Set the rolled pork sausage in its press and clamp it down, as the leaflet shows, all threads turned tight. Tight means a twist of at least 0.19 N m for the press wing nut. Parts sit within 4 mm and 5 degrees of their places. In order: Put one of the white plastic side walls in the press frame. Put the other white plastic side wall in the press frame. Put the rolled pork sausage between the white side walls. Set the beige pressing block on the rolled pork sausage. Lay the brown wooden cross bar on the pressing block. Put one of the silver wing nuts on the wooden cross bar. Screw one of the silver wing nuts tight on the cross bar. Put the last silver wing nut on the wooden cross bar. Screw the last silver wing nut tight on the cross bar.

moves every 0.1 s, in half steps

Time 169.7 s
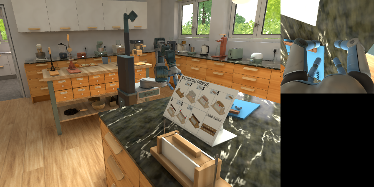C518 R572605605521591465504535593068t500457658i543500657m500544657r457500657e540527694

B553501500
B547501500
B541501499
B535501499
B528501499
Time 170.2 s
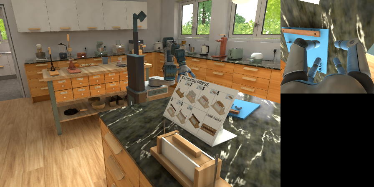C518 R592605618521591465503535594068t500457658i543500657m500544657r457500657e561527707

B520501499
B513501498
hold
hold
hold
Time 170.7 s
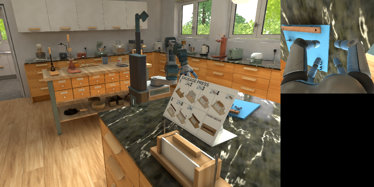C518 R595605619521591465504535594068t500457658i543500657m500544657r457500657e567527710

hold
hold
hold
hold
hold
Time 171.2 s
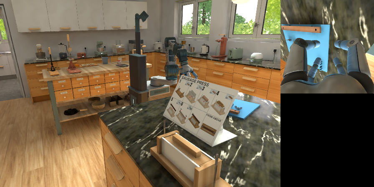C518 R596605619521591465503535594068t500457658i543500657m500544657r457500657e567527710

hold
hold
R507502486 B500500500
R517506469
R531512441502500502500
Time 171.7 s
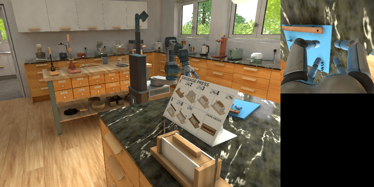C518 R598606615521591465503535594068t500457658i543500657m500544657r457500657e567526706

R540516424504502502500
R546520412504502502500
R546518408504502502500
R548518408
R548518408502500500500
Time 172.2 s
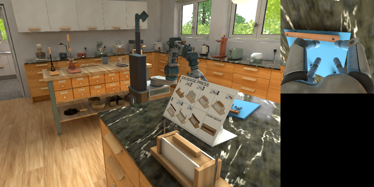C518 R610611592518593469504531595068t500457658i543500657m500544657r457500657e573527679

R546518410502502500500
R544516416502502502500
R533512433
R524508455
R511502478
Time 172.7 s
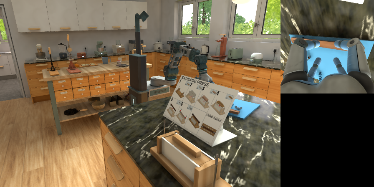C518 R618615575516594471504529596068t500457658i543500657m500544657r457500657e580535659

R504500492
hold
hold
R500504496506500502500
R502510492512500507500
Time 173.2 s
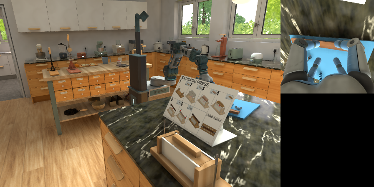C518 R619615574516595473504527596068t500457658i543500657m500544657r457500657e580536657

R507520484520500511500
R509524482525500513500
R509528480527500515500
R507530482527500517500
R505536488521500513500
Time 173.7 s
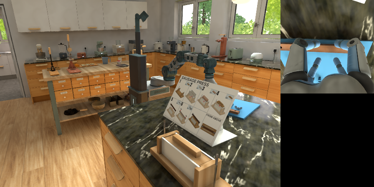C518 R620622570503600495502505600068t500457658i543500657m500544657r457500657e586552640

R502542494516500509500t500507500i494500500m500495500r505500500
R500534498t500513500i488500500m500489500r511500500
R502524498t500513500i488500500m500489500r511500500
R500512498t500513500i488500500m500489500r511500500
R500504500t500499499i493500500m500492500r511500500
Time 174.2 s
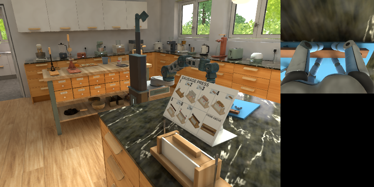C518 R620628570500600500502500600045t500470659i531500658m500534658r467500658e588560634

Rt500508496i490500496m500488496r511500496
Rt500517491i478500488m500476488r524500488
Rt500524489i468500482m500467482r532500482
Rm500468483
Ri470500484
hold
Rt500521490
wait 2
R498488502500502500500
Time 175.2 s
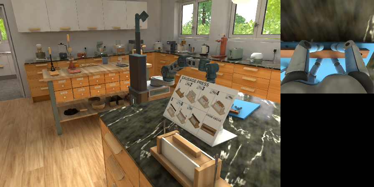C518 R620629570500600500502500600041t500471656i529500657m500531657r469500657e588560634

R496474506498506498500
R491460516492514496500
R487452525488520493500
R482452533484526491500
R478456535480528489500
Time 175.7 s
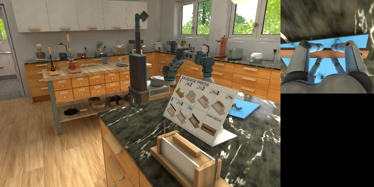C518 R617619575505599490519509598041t500471656i529500657m500531657r469500657e585547644

R478460539479528487500
R480462541479528485500
R480464539479528485500
R478464539481528485500
R478464541481528485500
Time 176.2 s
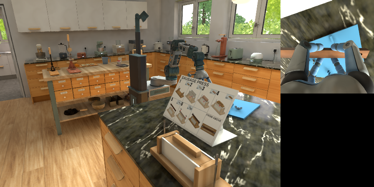C518 R612609584513594468545523586041t500471656i529500657m500531657r469500657e579531668

R476464541481528483500
R476464543483528483500
R476462547487530483500
R474460549495532484500
R472460551501532484500
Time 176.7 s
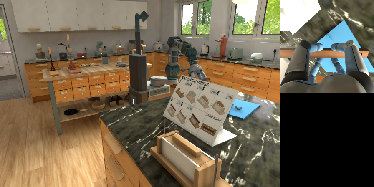C518 R606599596516587453570523567041t500471656i529500657m500531657r469500657e574525691

R470460551505534486500
R472458553507534486500t500521491i470499484m500469483r531499483
R471460555509534486500
R469460555511534486500
R469462555511534486500
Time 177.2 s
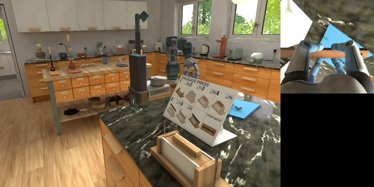C518 R598588610514588454590509543041t500471656i529500657m500531657r469500657e570526708

R469462555509534488500
R469464555511534488500
R474468551513532489500t500520491i470499484r531499483
R478476537512524493500i470499484r531499483
R487484525510516496500i470499484r531499483
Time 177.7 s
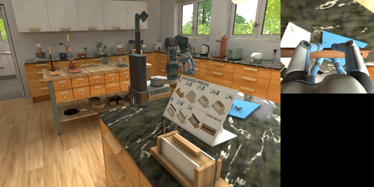C518 R592581623510590458598497517041t500471656i529500657m500531657r469500657e568528720

R493492512i470499484r531499483
Ri470499484r531499483
Ri470498484r531499483
Ri470498484r531498482
Ri470498484r531498482
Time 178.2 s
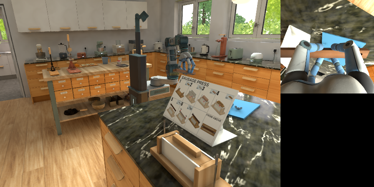C518 R591580624510591459599496516041t500471656i529500657m500531657r469500657e569528720

Ri470498484r531498483 B498500500
Ri470498484r531498483 B492500499
R498498500i470498484r531498483 B484500498
Ri470498484r531498483 B476500497
Ri470498484r531498483 B468500496
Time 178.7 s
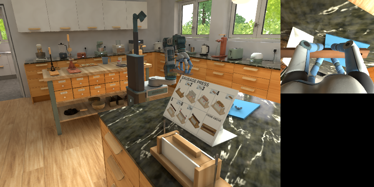C518 R583580619509591459599497515041t500471656i529500657m500531657r469500656e563528717

Ri470498484r531498483 B460500495
Ri470498484r531498483 B453500494
Ri470498484r531498483 B447500493
Ri470498484r531498483 B442500492
Ri470498484r531498483 B437500490
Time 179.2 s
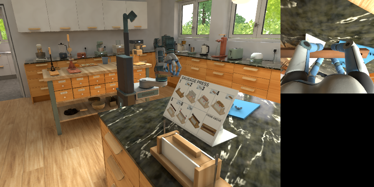C518 R556580604508591459599497512041t500471656i529500657m500531657r469500656e540528703

Ri470498484r531498483 B434501489
Ri470498484r531498483 B432501489
Ri470498484r531498483 B430501491
Ri470498484r531498483 B430500491
Ri470498484r531498483 B431501490
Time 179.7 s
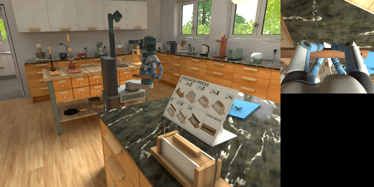C518 R519580584507591459600496508041t500471656i529500657m500531657r469500656e507528684

Ri470498484r531498483 B432501489
Ri470497484r531498483 B435501490
Rt500520492i470497484r531497483 B439500493
Ri470497484r531497483 B444500493
Ri470497484r531497483 B449500492
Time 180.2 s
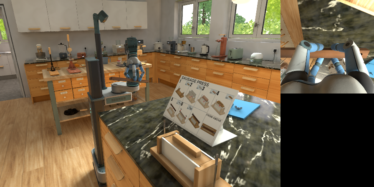C518 R485580568505591459600496505041t500471657i529500657m500531657r469500657e476528668

Ri470497484r531497483 B456500492
Ri470497484r531497483 B463500494
Ri470497484r531497483 B471500495
Ri470497484r531497483 B479500496
Ri470497484r531497483 B487500498
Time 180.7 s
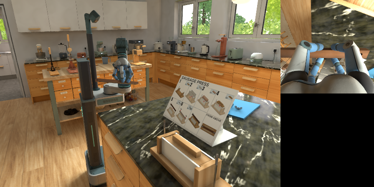C518 R468580560505591459600496503041t500471657i529500657m500531657r469500657e459528659

Ri470497484r531497483 B494500500
Ri470497484r531497483 B497500503
Ri470497484r531497483 B494500508
Ri470497484r531497483 B488500515
Ri470497484r531497483 B483500521
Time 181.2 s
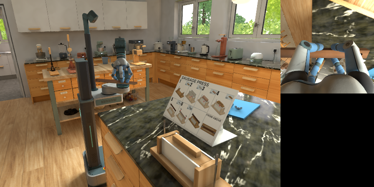C518 R467580560506591459600496506041t500471657i529500657m500531657r469500657e455528659

R500500500i470497484r531497482 B479500527
Ri470497484r531497482 B475499533
Ri470497484r531497482 B470499538
Ri470497484r531497483 B465499542
R498498500i470497484r531497483 B461498546
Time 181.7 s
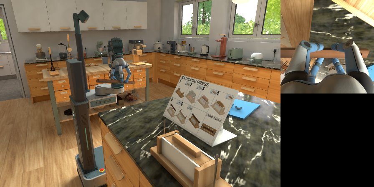C518 R465580562511591460598496519041t500471657i529500657m500531657r469500656e441528658

Ri470497484r531497482 B457498553
Ri470497484r531497482 B454498556
Ri470497484r531497482 B450497559
R500500500i470497484r531497482 B447497565
Ri470496484r531497482 B444496568
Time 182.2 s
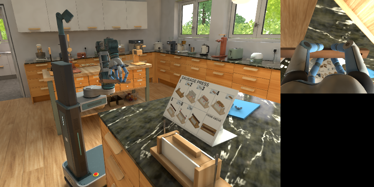C518 R462580564520591463591496541041t500471657i529500657m500531657r469500656e417528652

Ri470496484r531497482 B441496571
Ri470496484r531496482 B438496573
Ri470496484r531496483 B436495575
Ri470496484r531496483 B434495579
Ri470496484r531496482 B433495580
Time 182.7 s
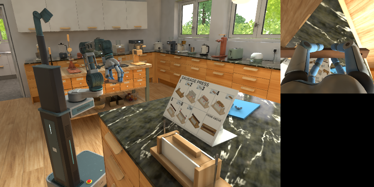C518 R456580564530591471575496566041t500471657i529500657m500531657r469500656e389528636

Ri470496484r531496482 B432495581
R502500500i470496483r531496482 B430494584
Ri470496483r531496482 B429494584
Ri470496483r531496482 B430494583
Ri470496484r531496482 B430494583
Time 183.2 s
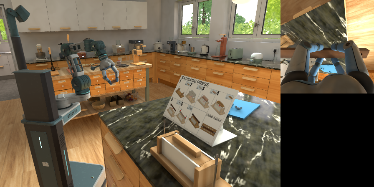C518 R451580563538591482550496586041t500471657i529500657m500531657r469500656e364528610

Ri470496484r531496482 B430494583
Ri470496484r531496482 B430494582
Ri470496484r531496482 B431494581
Ri470496484r531496482 B433494580
Ri470496483r531496482 B435494577
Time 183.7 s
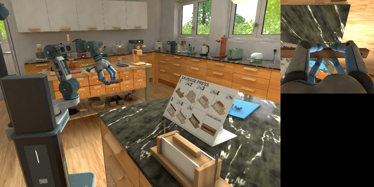C518 R446580561541591495521496598041t500471657i529500657m500531657r469500656e348528577

Ri470496483r531496482 B437495574
Ri470496484r531496482 B439495571
Ri470496484r531496482 B441495570
Ri470496484r531496483 B443495566
Ri470496484r531496483 B447496561
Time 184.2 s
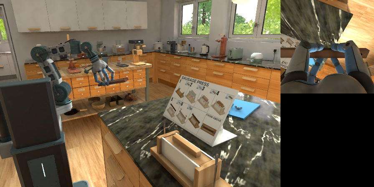C518 R442580557541591506493496600041t500471657i529500657m500531657r469500656e344528546

Ri470496484r531496483 B451496556
Ri470496483r531496482 B454497552
Ri470496484r531496483 B457497546
Ri470496484r531496483 B461498542
R500500500i470496484r531496483 B466498537
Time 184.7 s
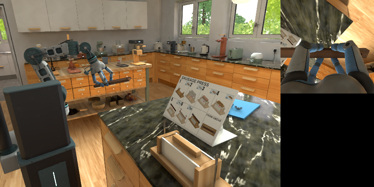C518 R440580554539591514473496596041t500471657i529500657m500531657r469500656e347528522

Ri470496484r532496483 B470499531
R500498500i470496484r532496483 B474499525
Ri470496484r531496483 B479499520
Ri470496484r531496483 B483499516
R500500500i470496484r532496483 B488499511
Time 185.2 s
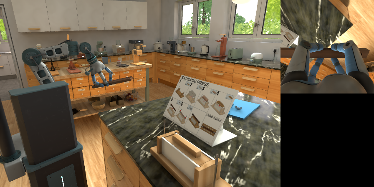C518 R440580552538591518464496593041t500471657i529500657m500531657r469500656e351528510

Ri470496484r532496483 B493500507
Ri470496484r532496483 B497500502
Ri470495484r532496483 B493500497
Ri470495484r532496483 B482500489
Ri470495484r532496483 B468500476
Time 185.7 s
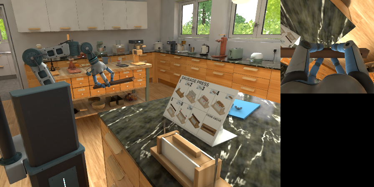C518 R445580547538591518464497593041t500471657i529500657m500531657r469500656e354528506

Ri470495484r532496483 B457501462
Ri470495484r532495483 B448502453
Ri470495484m500470484r532495483 B442503449
Ri470495484r532495483 B438504448
Ri470495484r532495483 B438504448
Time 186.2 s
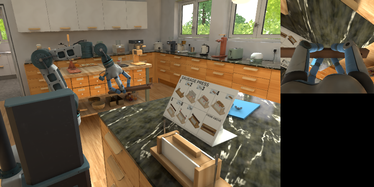C518 R477580510540591512480496598041t500471657i529500657m500531657r469500656e378528486

R500498498i470495484r532495483 B441504452
Ri470495484r532495483 B446504458
Ri470495484r532495482 B455503466
R498500502i470495484r532495482 B466503476
Ri470495484r532495483 B478502486
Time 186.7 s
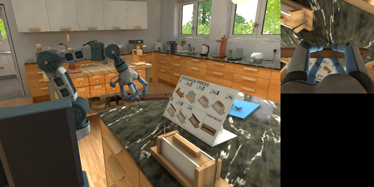C518 R497580476541591506493496600041t500471657i529500657m500531657r469500656e399528464

R496500506i470495484r532495483
Ri470495484r532495482
R498498504498500500500i470495484r532495482
Ri470495484r532495482
R502500498i470495484r532495482
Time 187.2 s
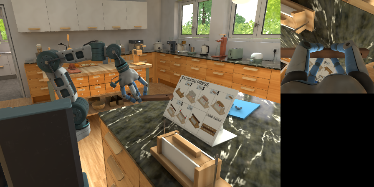C518 R498580476541591506493497600041t500471657i529500657m500531657r469500656e400528462

Ri470495484r532495482
Ri470495484r532495482
Ri470495484r532495482
Ri470495484r532495482
Ri470495484r532495482
Ri470495484r532495482 B500500500
R506500490500502500500i470495484r532495482
